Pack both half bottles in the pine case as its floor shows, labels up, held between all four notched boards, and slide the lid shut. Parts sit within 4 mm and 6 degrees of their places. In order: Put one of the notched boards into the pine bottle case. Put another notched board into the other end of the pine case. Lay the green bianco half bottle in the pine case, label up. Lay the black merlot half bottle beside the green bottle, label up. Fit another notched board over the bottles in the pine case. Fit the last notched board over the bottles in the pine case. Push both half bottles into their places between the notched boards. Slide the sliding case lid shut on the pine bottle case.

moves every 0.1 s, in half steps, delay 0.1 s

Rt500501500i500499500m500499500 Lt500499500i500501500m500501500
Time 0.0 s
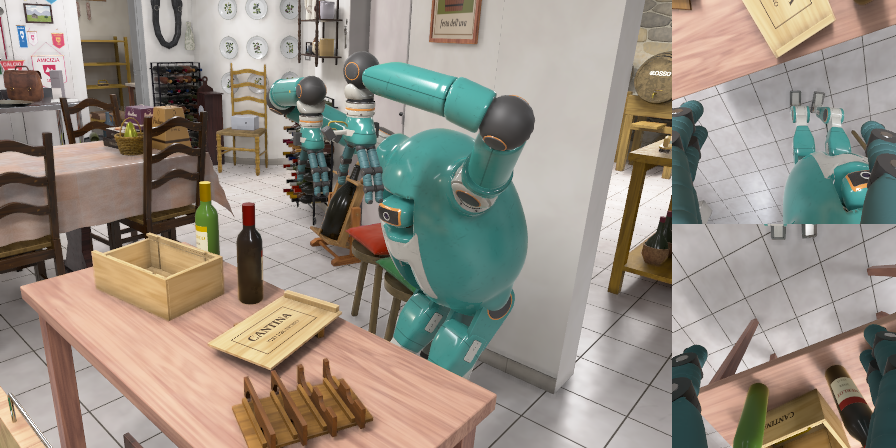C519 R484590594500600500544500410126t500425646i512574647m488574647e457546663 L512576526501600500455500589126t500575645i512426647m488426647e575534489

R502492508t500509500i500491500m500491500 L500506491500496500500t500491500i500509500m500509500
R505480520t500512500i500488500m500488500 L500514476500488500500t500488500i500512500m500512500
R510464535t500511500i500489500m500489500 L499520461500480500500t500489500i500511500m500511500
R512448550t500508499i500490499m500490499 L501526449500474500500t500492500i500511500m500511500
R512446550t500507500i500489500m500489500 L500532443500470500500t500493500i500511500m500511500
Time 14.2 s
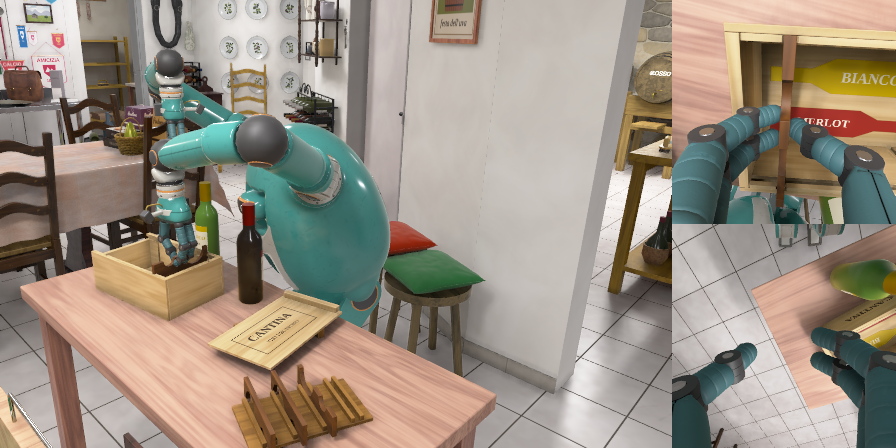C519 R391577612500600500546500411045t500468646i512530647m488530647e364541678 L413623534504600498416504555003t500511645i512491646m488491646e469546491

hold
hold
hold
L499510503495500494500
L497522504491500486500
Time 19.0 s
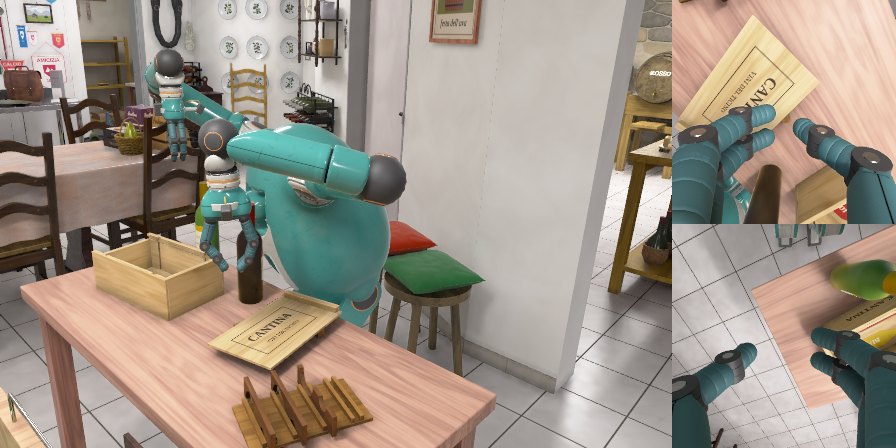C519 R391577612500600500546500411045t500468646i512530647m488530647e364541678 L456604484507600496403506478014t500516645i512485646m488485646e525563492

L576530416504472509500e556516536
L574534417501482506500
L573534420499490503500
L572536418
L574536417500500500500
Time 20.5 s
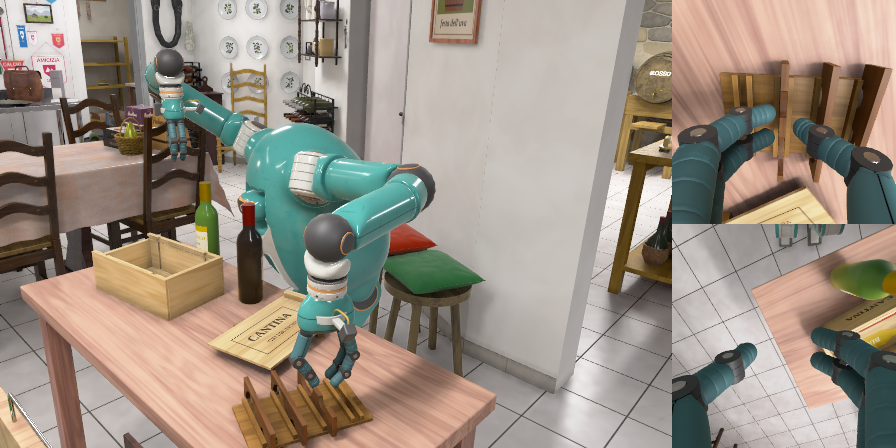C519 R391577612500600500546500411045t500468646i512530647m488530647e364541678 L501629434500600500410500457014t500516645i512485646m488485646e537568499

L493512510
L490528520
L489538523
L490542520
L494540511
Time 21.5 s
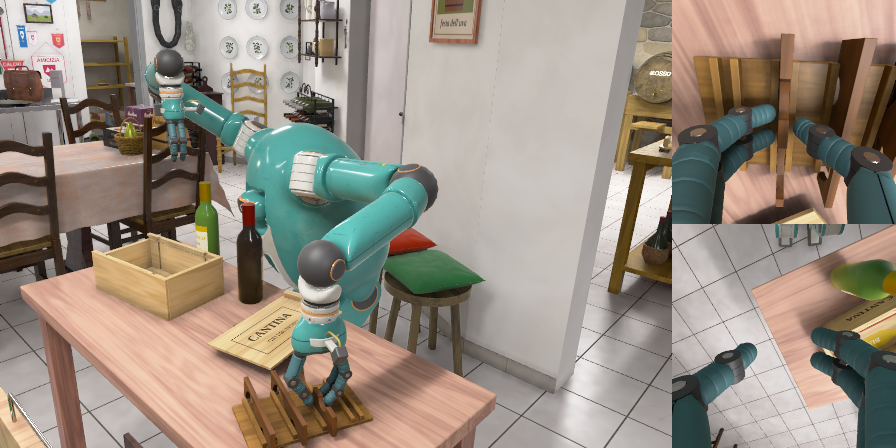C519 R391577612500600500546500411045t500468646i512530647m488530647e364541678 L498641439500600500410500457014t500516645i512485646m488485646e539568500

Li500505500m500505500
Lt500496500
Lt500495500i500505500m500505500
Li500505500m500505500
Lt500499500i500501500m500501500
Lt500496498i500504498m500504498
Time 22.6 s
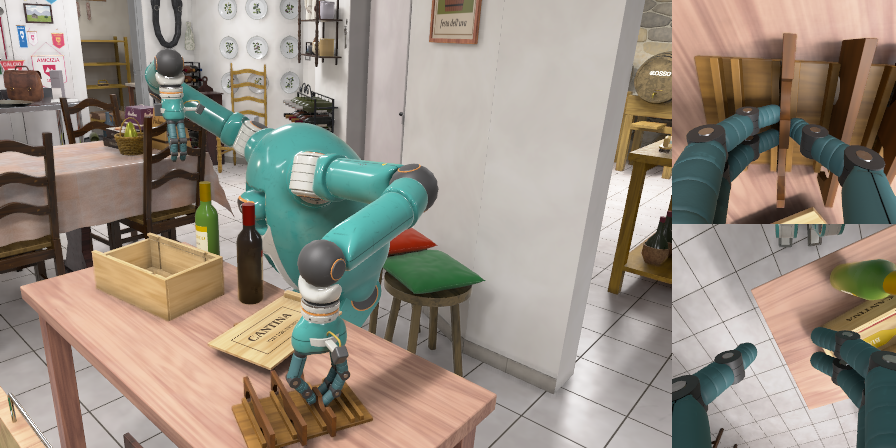C519 R391577612500600500546500411045t500468646i512530647m488530647e364541678 L498641439500600500410500457003t500511645i512490646m488490646e539568500

hold
L500484500e504506505
L499464503
L492444511500510500500
L480430523498524501500
L461438540498542501500e511500508
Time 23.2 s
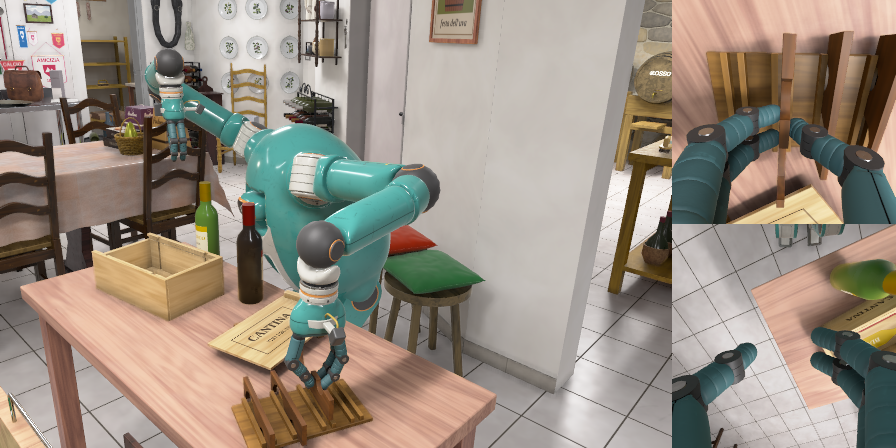C519 R391577612500600500546500411045t500468646i512530647m488530647e364541678 L496632440500600500407499462003t500511645i512490646m488490646e540568502

L447450556498558501500e506506504
L438458562498566501500e504502503
L439460564500568500500e496500497
L439458564500568500500e492498493
L437460564498566501500e486498489
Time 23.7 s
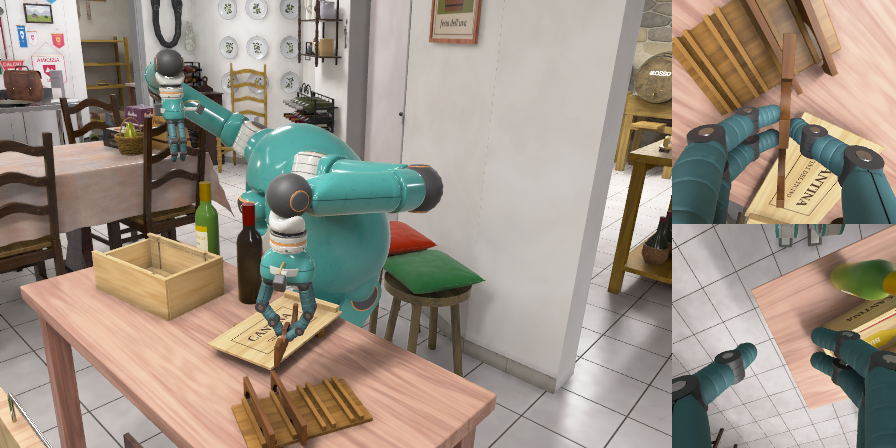C519 R391577612500600500546500411045t500468646i512530647m488530647e364541678 L482618456499600499402499518003t500511645i512490646m488490646e541568503

L437464564498566501500e482496486
L437470564500566500500e475496481
L434476566498568501500
L434486566498568501500
L432492567498566501500
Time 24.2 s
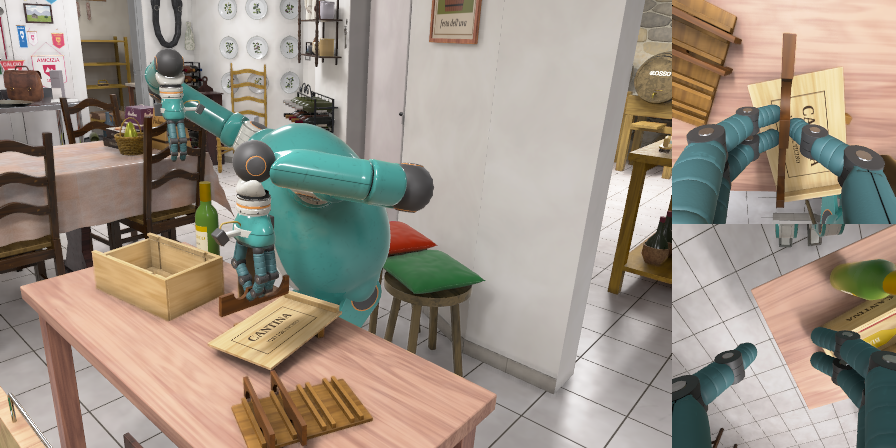C519 R391577612500600500546500411045t500468646i512530647m488530647e364541678 L464610474497600498432500573003t500511645i512490646m488490646e536567499

L430496568497566499500
L431498570497566499500
L433500569498566501500
L431500570498566501500
L431498570497566499500
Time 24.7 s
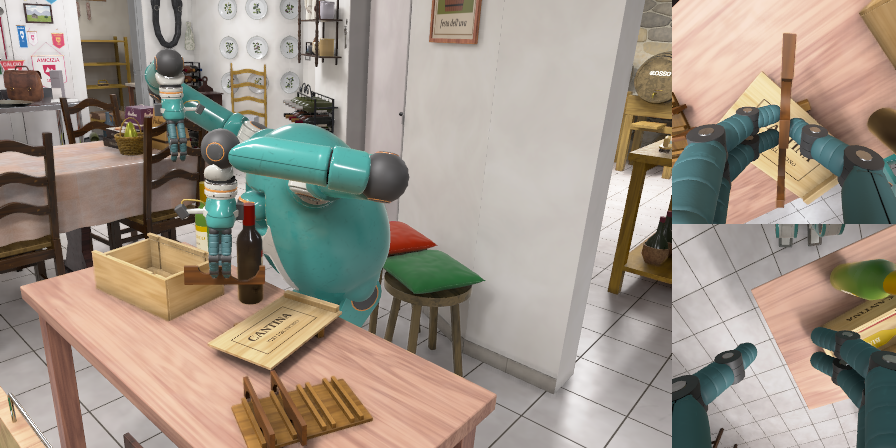C519 R391577612500600500546500411045t500468646i512530647m488530647e364541678 L445609493496600498488502599003t500511645i512490646m488490646e524561492

L431498570497566499500
L431498570497566499500
L431498570497566499500e413464490
L431500570496566500500e411460498
L430498568496568500500
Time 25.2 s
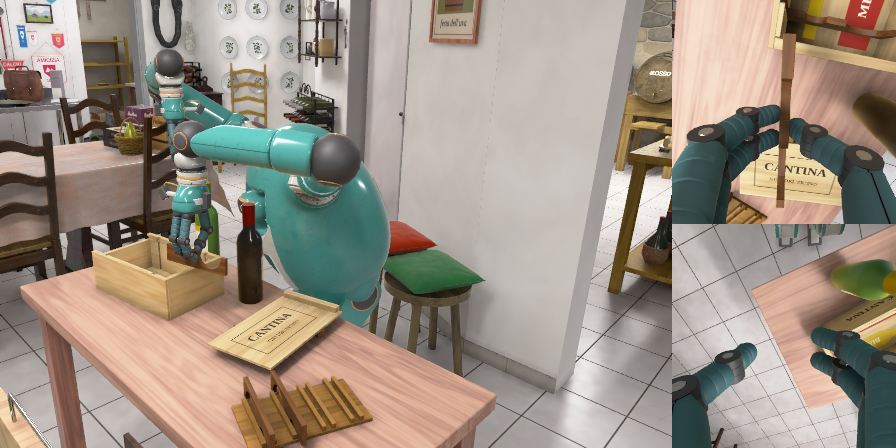C519 R391577612500600500546500411045t500468646i512530647m488530647e364541678 L427609512496600497549505587003t500511645i512490646m488490646e501552487

L431500570497568499500
L431498570497566499500
L431498570496566500500
L431498570496566500500
L431498570496566500500e407484532
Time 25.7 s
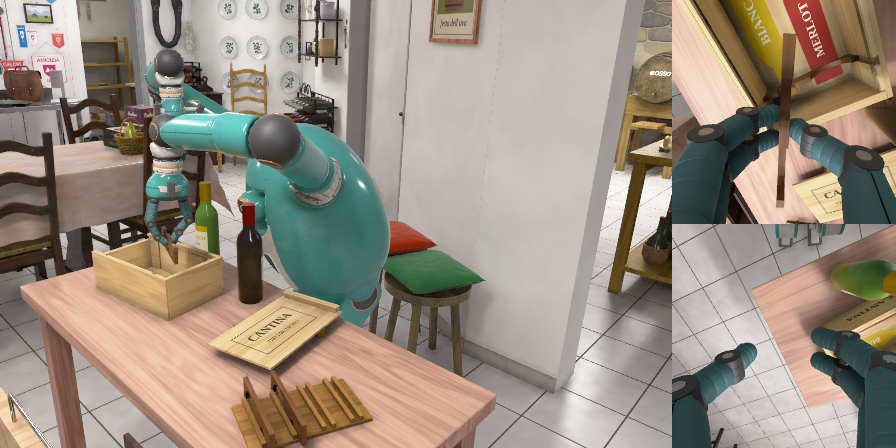C519 R391577612500600500546500411045t500468646i512530647m488530647e364541678 L408609532495600495591506540003t500511645i512490646m488490646e474545490

L433498569496566500500e411488537
L433498569496566500500e413494541
L431500570497566499500e415500544
L432500567497566499500e419504549
L436504565496566500500e423512549
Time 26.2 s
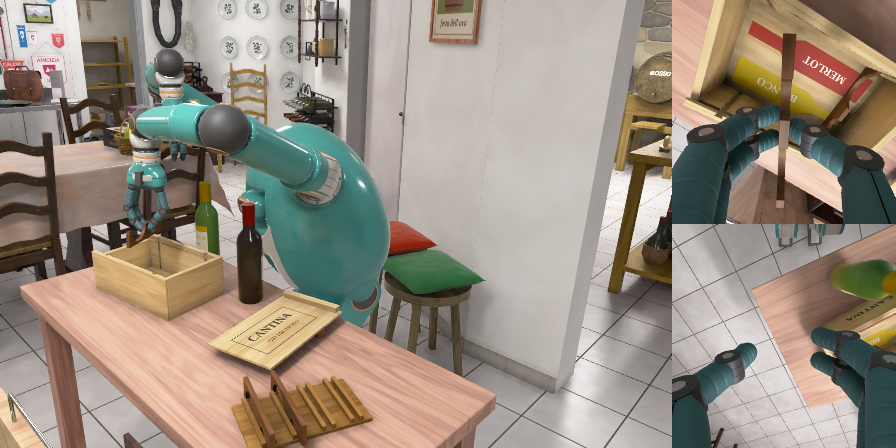C519 R391577612500600500546500411045t500468646i512530647m488530647e364541678 L389609551494600495598505479003t500511645i512490646m488490646e450542501

L440506561496560500500e435512546
L461518540498538501500
L483530517500516500500
L495520503
hold
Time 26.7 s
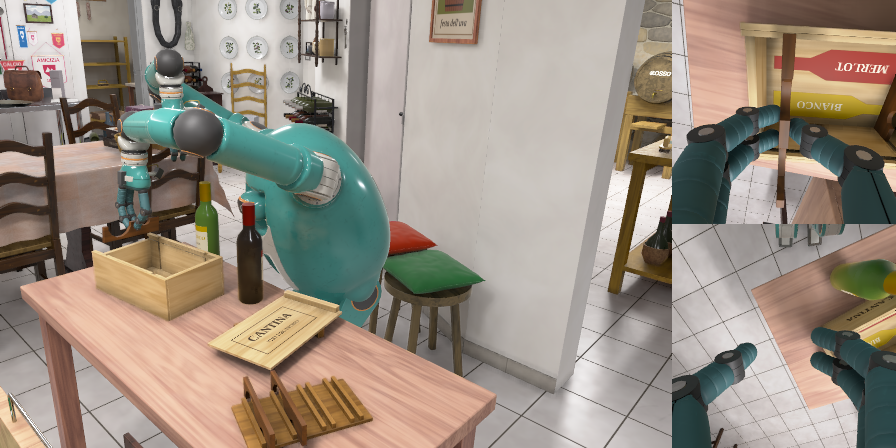C519 R391577612500600500546500411045t500468646i512530647m488530647e364541678 L378613562493600496583503445003t500511645i512490646m488490646e435546511

hold
hold
L502508499497502499500
L504514498496502497500
L504516498498502496500
L501514497
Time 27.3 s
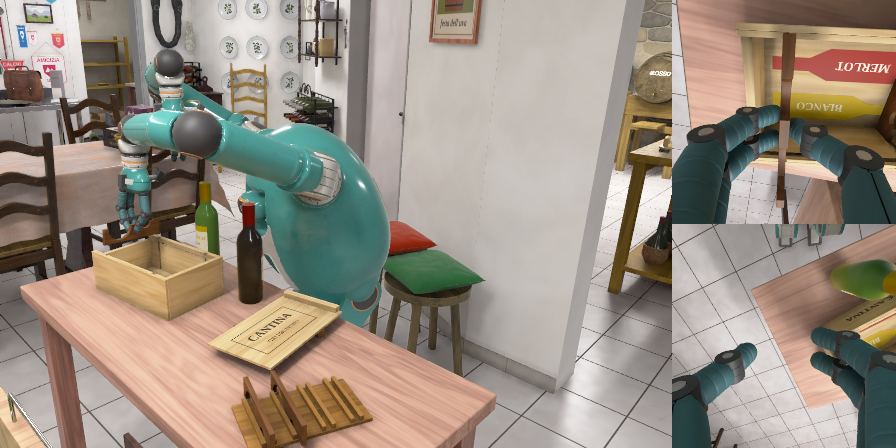C519 R391577612500600500546500411045t500468646i512530647m488530647e364541678 L379615562494600494583502444003t500511645i512490646m488490646e434547511

L499512498
L500510500
L500508500500498500500
L498506501499496498500
L499506503
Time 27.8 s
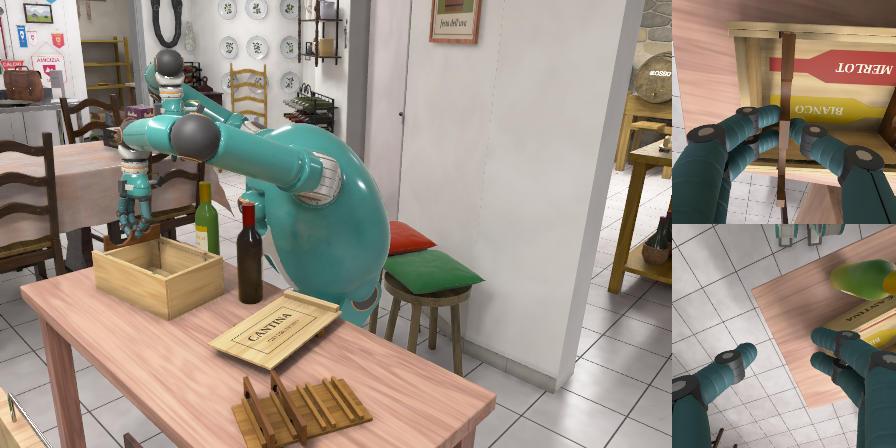C519 R391577612500600500546500411045t500468646i512530647m488530647e364541678 L379618562494600494583502444003t500511645i512490646m488490646e433549511

L502508504504500498500
L503508501505500497500
L502508499507500497500
L499506498505502497500
L497504499504504498500
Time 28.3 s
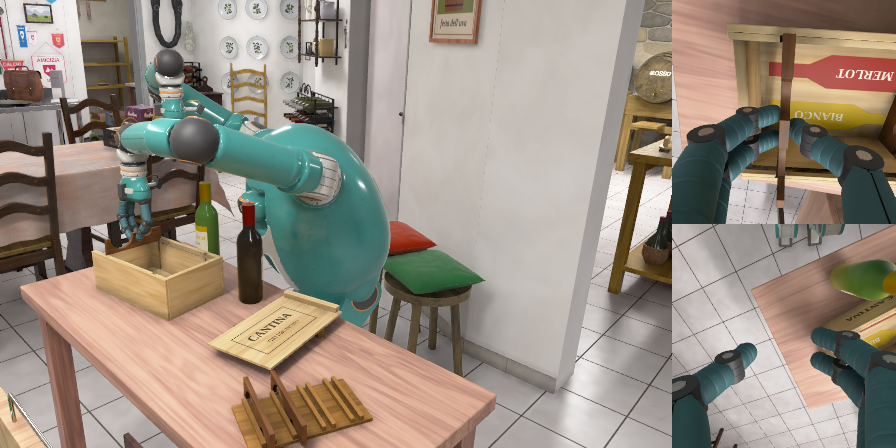C519 R391577612500600500546500411045t500468646i512530647m488530647e364541678 L379620562496600497584501445003t500511645i512490646m488490646e433550510

L498506501i500509496
L500508500502500499500
L501510497
L500510496501498497500
L499508498501500497500
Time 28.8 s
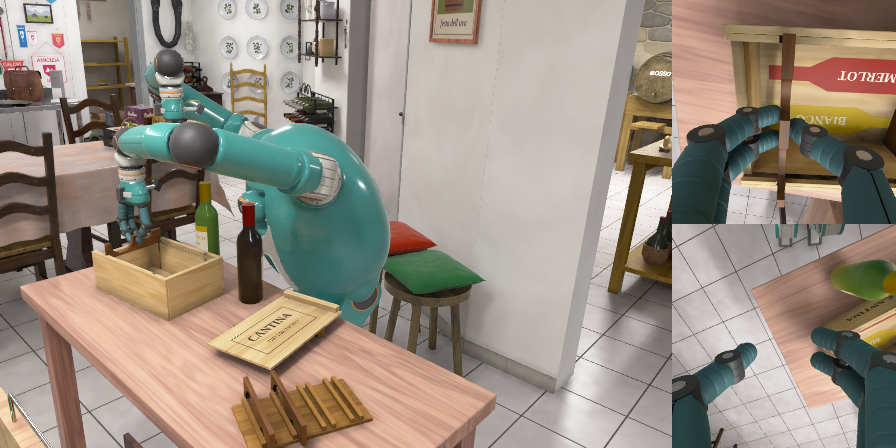C519 R391577612500600500546500411045t500468646i512530647m488530647e364541678 L379622562498600500583502444003t500511645i512490646m488490646e433552509

L498508501502502499500
L498508501502500499500
L499510498
hold
hold
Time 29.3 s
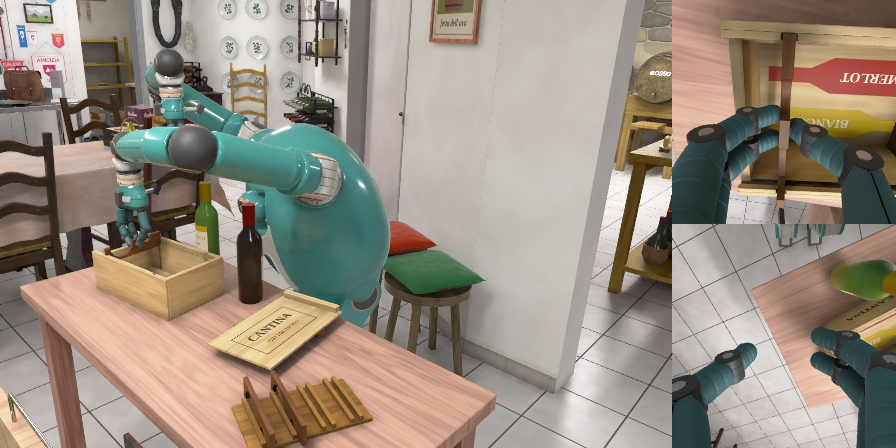C519 R391577612500600500546500411045t500468646i512530647m488530647e364541678 L379624561499600501583501444003t500511645i512490646m488490646e432554509

hold
L502510499506500508500
L502522499511500515500e523508474
L503532496514500520500
L501538497514500525500
